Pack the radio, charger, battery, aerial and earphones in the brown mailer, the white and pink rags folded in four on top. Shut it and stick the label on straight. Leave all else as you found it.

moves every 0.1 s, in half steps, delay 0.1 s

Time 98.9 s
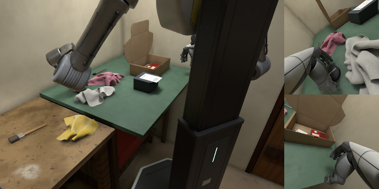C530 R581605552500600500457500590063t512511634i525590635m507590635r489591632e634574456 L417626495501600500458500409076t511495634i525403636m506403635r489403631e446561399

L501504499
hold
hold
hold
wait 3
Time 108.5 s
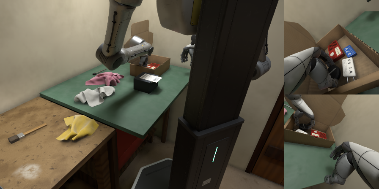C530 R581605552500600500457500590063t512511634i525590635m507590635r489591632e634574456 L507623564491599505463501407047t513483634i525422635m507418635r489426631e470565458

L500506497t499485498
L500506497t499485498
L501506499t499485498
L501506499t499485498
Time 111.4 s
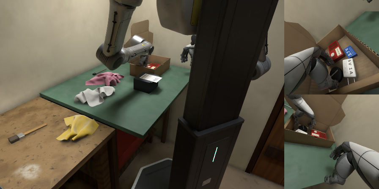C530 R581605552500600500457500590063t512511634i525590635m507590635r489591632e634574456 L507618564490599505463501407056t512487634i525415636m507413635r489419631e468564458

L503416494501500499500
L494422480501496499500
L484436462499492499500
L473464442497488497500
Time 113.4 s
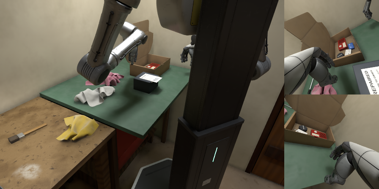C530 R581605552500600500457500590063t512511634i525590635m507590635r489591632e634574456 L490598527497600502490502401030t515473634i525427635m507426635r489427631e456569420

L457500421497482497500t501492499i500504499m500501500
L450500428499480496500t500499500i500500499m500501500
L442500440497478497500t500498500i500502500
L436502462499474499500t500494498i499503499m500503499
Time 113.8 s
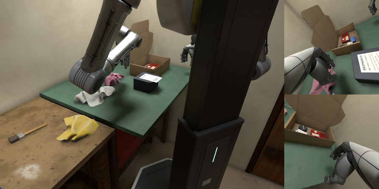C530 R581605552500600500457500590063t512511634i525590635m507590635r489591632e634574456 L481597513499600501502501400024t516468633i525430635m507427635r489428631e456568406

L433504488499470499500t500501500i500499500m500501500
L432506512497468500500
L432504532499468501500i501497501m500499501
L430504543500468503500i500499501
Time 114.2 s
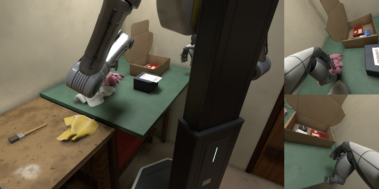C530 R581605552500600500457500590063t512511634i525590635m507590635r489591632e634574456 L466598509501600500524500403023t516468633i525430635m507429635r489428631e456567400

L428506547500468503500t500501501e500506554
L428506550501468501500e499504558
L428504550501468501500e502504561
L431504550501466501500e503504565
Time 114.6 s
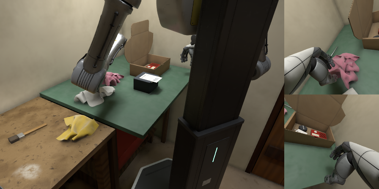C530 R581605552500600500457500590063t512511634i525590635m507590635r489591632e634574456 L450600519501600500547499412026t515471634i525429636m507428636r489428631e456569411

L434506550500466503500
L444508551500468503500
L454508553501468501500
L462512561503474500500
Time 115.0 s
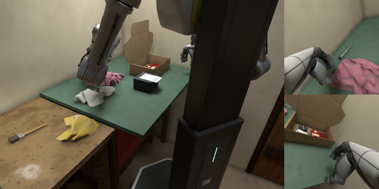C530 R581605552500600500457500590063t512511634i525590635m507590635r489591632e634574456 L434602532501600500570499428026t515471635i525429636m507428636r489428631e458569429

L469516571504480499500
L484522579507484499500
L498524582508486497500
L508524583508486497500e519482578
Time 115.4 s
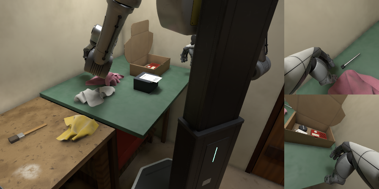C530 R581605552500600500457500590063t512511634i525590635m507590635r489591632e634574456 L428607548503600503580499440026t515471635i525429636m507428636r489428631e461567446

L512528579508486497500e519480575
L509538559507490499500
L509546537506494500500e507486535
L506542517e492488517
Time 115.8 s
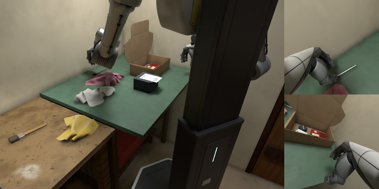C530 R581605552500600500457500590063t512511634i525590635m507590635r489591632e634574456 L430615562506600508585499447026t515471635i525429636m507428636r489428631e464563458

L501530504e493492507
L501516499e499498504
hold
hold
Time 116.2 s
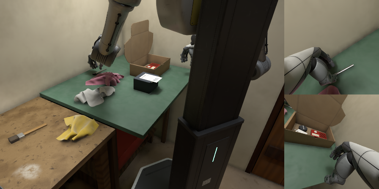C530 R581605552500600500457500590063t512511634i525590635m507590635r489591632e634574456 L430621564505599509585500448026t515471635i525429636m507428636r489428631e463562459

hold
hold
L500502497
L500506497
L499510499
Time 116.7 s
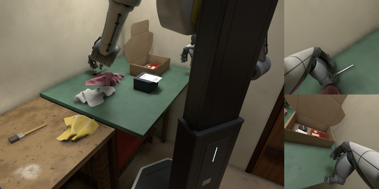C530 R581605552500600500457500590063t512511634i525590635m507590635r489591632e634574456 L430621564505599509585500448026t515471635i525429636m507428636r489428631e463562458

L500514500
L500514500
L499514499
L500512500
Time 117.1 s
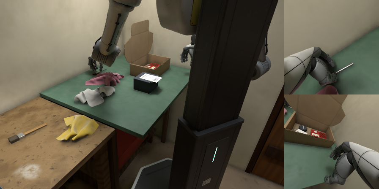C530 R581605552500600500457500590063t512511634i525590635m507590635r489591632e634574456 L430625564505599509585500448026t515471635i525429636m507428636r489428631e464562459

L500508500
hold
hold
hold
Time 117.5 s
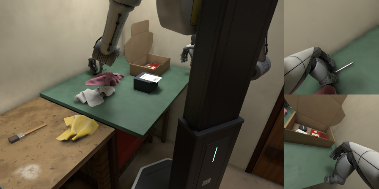C530 R581605552500600500457500590063t512511634i525590635m507590635r489591632e634574456 L429627564505599509585500448026t515471635i525429636m507428636r489428631e464562460

L500500497
L500502497
L500504497
L501504499
L501504499
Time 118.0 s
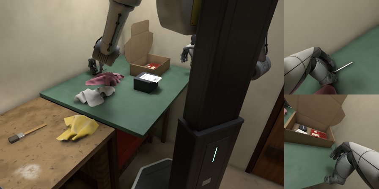C530 R581605552500600500457500590063t512511634i525590635m507590635r489591632e634574456 L429628564505599509585500448026t515471635i525429636m507428636r489428631e464562460

L499504499
L499504499
L500504497
hold
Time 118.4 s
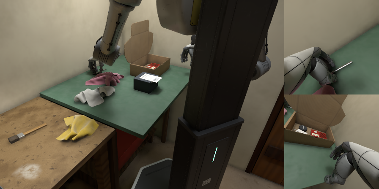C530 R581605552500600500457500590063t512511634i525590635m507590635r489591632e634574456 L429629564505599509585501448026t515471635i525429636m507429635r489428631e465562461

hold
Lt501496500i500504500m500503500r500504500
L503502497t501494500i500506500m500505500r500505500
Lt501494500i500506500r500505500
Lt501495500i500506500m500504501r500505500
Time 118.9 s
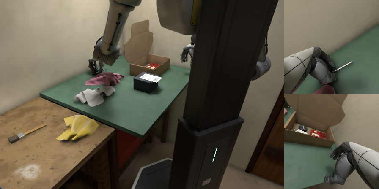C530 R581605552500600500457500590063t512511634i525590635m507590635r489591632e634574456 L429629564505599509585501448018t516466635i525433636m507432635r489431631e465562461

Lt501495500i500506500m500504501r500505500
Lt501495500i500506500m500504501r500505500
Lt501495500i500506500m500505500r500505500
Lt501495500i500506500m500506500r500505500
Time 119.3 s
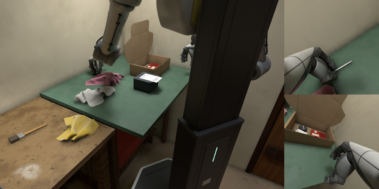C530 R581605552500600500457500590063t512511634i525590635m507590635r489591632e634574456 L429629564505599509585501448006t517461635i525440636m507437636r489438632e465562461

Lt500500499i500501499m500506500r500501500
Lt500500499m500505500
Lt501494498i499506498m500500499r500502499
Lt501488497i499507498m500500499r500502499
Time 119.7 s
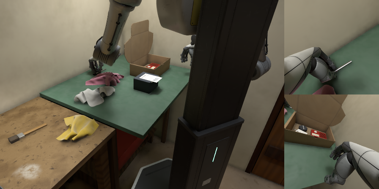C530 R581605552500600500457500590063t512511634i525590635m507590635r489591632e634574456 L429629565505599509585501448005t516462635i525441635m507441636r489439632e465562461

Lt501488497i499508498
Lt501489497i499507498
Lt501490498m500502500
Lt501490498
Lt501490497
hold
L500502497
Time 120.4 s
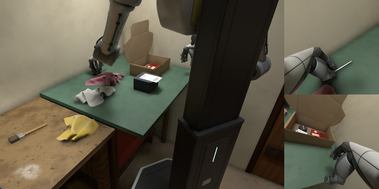C530 R581605552500600500457500590063t512511634i525590635m507590635r489591632e634574456 L430629564505599509585501448002t517460635i526442636m507441636r489440631e465562461

L500500497
L499496496
L499492496
L499488496t501492498i498506498
L499484496t500494498
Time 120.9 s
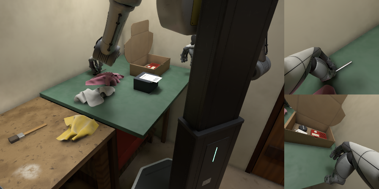C530 R581605552500600500457500590063t512511634i525590635m507590635r489591632e634574456 L429627564505599509585500448000t518456634i525445635m507442635r489441631e464562460

L500480497t500493498i499505498m499501499
L500478497t501492498i499506498
L500484497t501491497i499507497m500501499
L501492499t501491497
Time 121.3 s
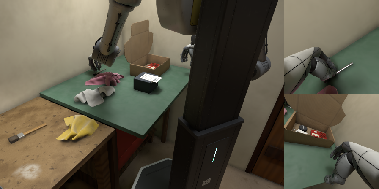C530 R581605552500600500457500590063t512511634i525590635m507590635r489591632e634574456 L429624564505599509585500448000t518454634i525445636m506443634r489441631e464562459

Lt501491497m500501500
Lt501491497
L504482501493502504500t500492497
L509458508485504510500t500492497
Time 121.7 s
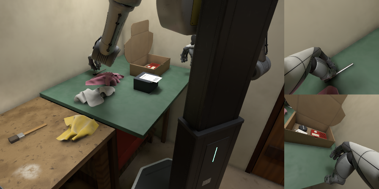C530 R581605552500600500457500590063t512511634i525590635m507590635r489591632e634574456 L429622564504600507585500447000t518453634i526445636m506443634r489441631e464562460

L509460508486502509500t500492497
Lt500492497
Lt500492497
Lt500492497
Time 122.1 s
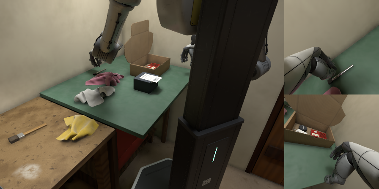C530 R581605552500600500457500590063t512511634i525590635m507590635r489591632e634574456 L430617565500600501584500446000t518454633i526445636m506443634r489441631e464560463

L500498497499500501500t501492497
Lt500495498i499502499m500502498
Lt497511502i500486503m499509489r500506495
Lt494531504i498467504m499515469r500519477
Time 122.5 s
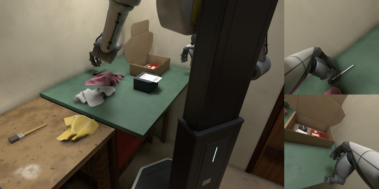C530 R581605552500600500457500590063t512511634i525590635m507590635r489591632e634574456 L430617565500600500584500446000t518454634i526442636m506446631r489442630e464560463

Lt492547502i493456501m500510455r501520456
Lt493542499i493461497m501501460r500509454
Lt496528496i495473495m501496479r501498466
Lt498515496i496486496r500496484
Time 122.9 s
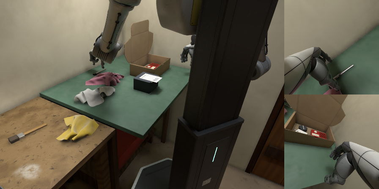C530 R581605552500600500457500590063t512511634i525590635m507590635r489591632e634574456 L430617565500600500584500446062t510503635i519394636m506455583r489459579e464560463

Lm500498497r500498493
Lt500501500i498500500r500499497
Lt501495500i499502500m500499498
L500500500t502491501i500505500
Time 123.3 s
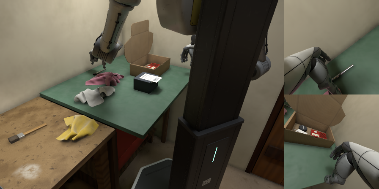C530 R581605552500600500457500590063t512511634i525590635m507590635r489591632e634574456 L430617565500600500584500446071t509509633i516390635m506453580r489457572e464560463

L500502500t502489500i500509500
L500502497t502490500i500510500
L500504497t502489497i500510499
L500506497t502489494i500510496
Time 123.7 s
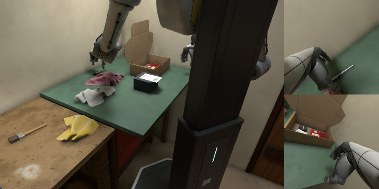C530 R581605552500600500457500590063t512511634i525590635m507590635r489591632e634574456 L430618565500600500584500446050t511494633i516403635m506453580r489457572e464560464

L501504499t503489491i500510492
L500504497501500499500t503490491i500510490
L500504497t502490494i500510492
L500506497t502491497i501510496
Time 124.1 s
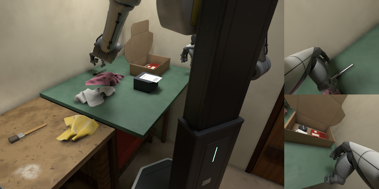C530 R581605552500600500457500590063t512511634i525590635m507590635r489591632e634574456 L430620565500600500584500446031t514482624i516415626m506453580r489457572e464560464

L500506500i501510499
L500506500i501510500
L501504499t500498500i500505500
L500502497500502500500t501497500i501505500
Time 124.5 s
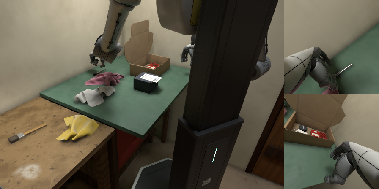C530 R581605552500600500457500590063t512511634i525590635m507590635r489591632e634574456 L430622565500600500584500446018t516475622i518428624m506453580r489457572e465560464

L500502497i500504500
L500502497t501496500
Lt501495500i500502500
Lt501495500
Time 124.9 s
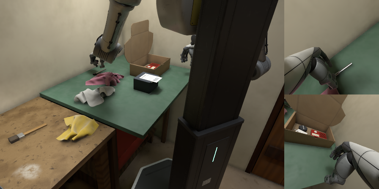C530 R581605552500600500457500590063t512511634i525590635m507590635r489591632e634574456 L430622565500600500584500446012t516470622i518431624m507453580r489457572e465560464

Lt500498500i501504499r500500499
Lt500499500i500500499r500500499
Lt500499500r499500500
Li499499500r500500501
hold
